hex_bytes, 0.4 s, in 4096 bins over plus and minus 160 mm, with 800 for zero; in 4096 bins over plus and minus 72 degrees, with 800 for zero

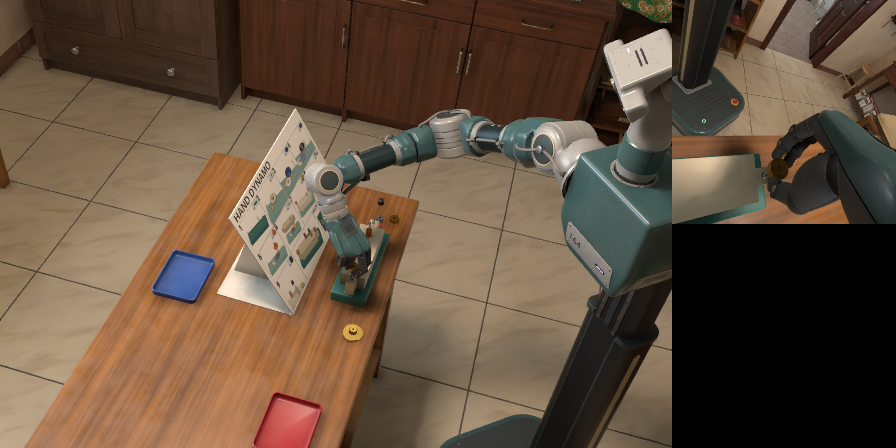R 116 1362 1249, 0 100 1, 62 1 -78, 18, tips 15 30 124, 24 63 126, 7 63 125, -10 43 56, -22 42 51. Base. Camera 1481, 4 70 71, 100 -6 0

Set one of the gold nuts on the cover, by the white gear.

7E17FF87C800800800F73800800800800800800800800800800800800800800800800800800
